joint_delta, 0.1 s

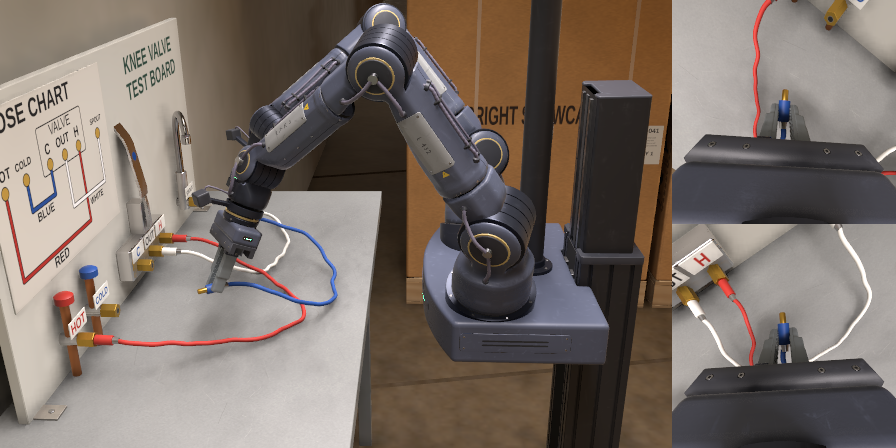R joints -14 39 4 93 -60 49 82, 580 -151 125, 40 -23 -89, -47 -88 1, 15. L joints -18 35 -7 100 -55 42 82, 552 191 113, 38 24 -89, 53 -85 0, 15. Torso joints 527. Base. Camera 202 1351 701, 10 -92 -38, -99 -10 -3

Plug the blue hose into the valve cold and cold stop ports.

R479557527438497502456485 L561519533449515470364485 B500500500
